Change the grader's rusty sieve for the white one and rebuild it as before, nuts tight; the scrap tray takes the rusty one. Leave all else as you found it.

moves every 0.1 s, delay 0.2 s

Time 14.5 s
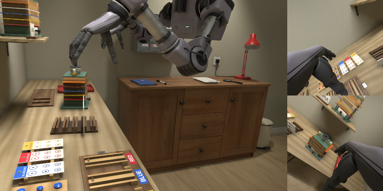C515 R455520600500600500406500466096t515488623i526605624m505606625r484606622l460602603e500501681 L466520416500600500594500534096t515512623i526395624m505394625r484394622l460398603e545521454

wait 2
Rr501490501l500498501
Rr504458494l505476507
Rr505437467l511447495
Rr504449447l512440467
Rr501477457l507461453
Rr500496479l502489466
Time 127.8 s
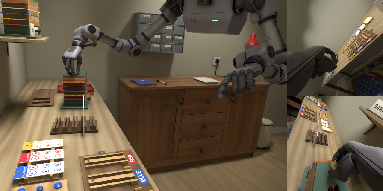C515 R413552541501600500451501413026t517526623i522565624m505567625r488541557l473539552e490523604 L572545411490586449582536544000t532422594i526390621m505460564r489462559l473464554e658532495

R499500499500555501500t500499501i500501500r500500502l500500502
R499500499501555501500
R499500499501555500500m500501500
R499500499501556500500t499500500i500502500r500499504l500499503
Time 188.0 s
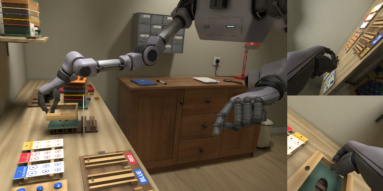C515 R410579467500600500405499470001t515539624i521555626m505555625r488543556l472540551e504522513 L558554365483585451588536532000t532422594i526390621m505460564r489462559l473464554e654541437

R500516500
R499508500t504524489i499486494m500489494
R500503500t500499500i500499500m500499500
Ri500501500m500501500
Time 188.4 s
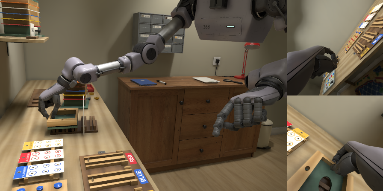C515 R410586467500600500404500471002t515539624i521555626m505555625r488543556l472540551e503520512 L558554365483585451588536532000t532422594i526390621m505460564r489462559l473464554e654541437

hold
Rt500501500i500501500m500501500
R500501500i500501500m500501500
Rt500496500i501505500m500505500
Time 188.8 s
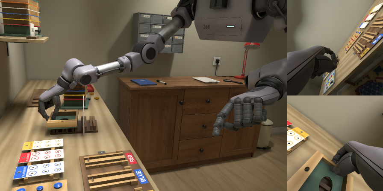C515 R410586467500600500404500471006t515536624i521557626m505556625r488543556l472540551e503520512 L558554365483585451588536532000t532422594i526390621m505460564r489462559l473464554e654541437

Rt500492499i501509499m500510499r500498505l500498504
Rt500490499i501509499m500509500r500499505l500499504
Rt500494500i501505500r500499505l500499504
Rr500499505l500499504
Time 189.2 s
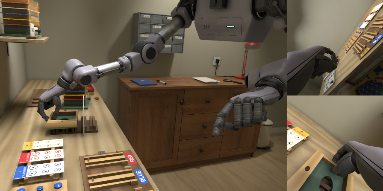C515 R410587467501600500404500471018t515531624i522563625m505563625r488541558l472539553e503520512 L558554365483585451588536532000t532422594i526390621m505460564r489462559l473464554e654541437

Rr500499505l500499504
R500492500t500501500l500499504
R499478500r500500502
R500470500
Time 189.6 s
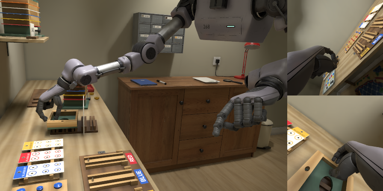C515 R410586467501600500404500471025t515527624i522567626m505567625r489540565l473538558e503520512 L558554365483585451588536532000t532422594i526390621m505460564r489462559l473464554e654541437

R500470500
R500478500
R500490500
hold
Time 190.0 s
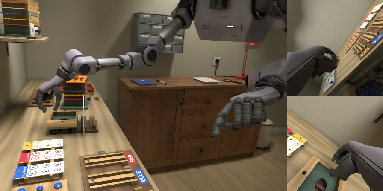C515 R410574467500600500404500471025t515527624i522567626m505567625r489540566l473538560e504522513 L558554365483585451588536532000t532422594i526390621m505460564r489462559l473464554e654541437

hold
R500500500
Rt500499500i500502500m500499500
Rt500491502i501511502m500493496
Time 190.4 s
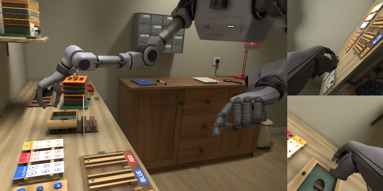C515 R410573467500600500404500471025t515527624i522567626m505567625r489540566l473538560e504522513 L558554365483585451588536532000t532422594i526390621m505460564r489462559l473464554e654541437

Rt500477502i502525502m500481478
Rt500467499i503532499m500479461
Rt500470497i502526497m500485461
Rm500496473
hold
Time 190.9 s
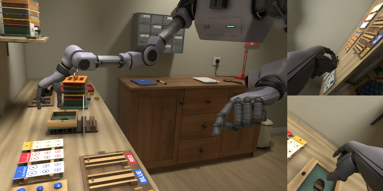C515 R410573467500600500404500471054t515501626i525596627m505545594r489540566l473538560e504522513 L558554365483585451588536532000t532422594i526390621m505460564r489462559l473464554e654541437

Rm500501494
hold
R501497509500499500500t501507501i500497501
R504491525500497499500t500511501i499493501
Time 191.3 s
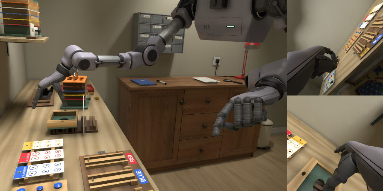C515 R410573467500600500404500471071t515488623i526605625m505544575r489540566l473538560e504522513 L558554365483585451588536532000t532422594i526390621m505460564r489462559l473464554e654541437

R507487539500494499500t500512501i499491501
R508485546500493499500t500510500i499490500
R509484548501493498500t500505500i499490500
R509483549501493498500t500505500i500497500
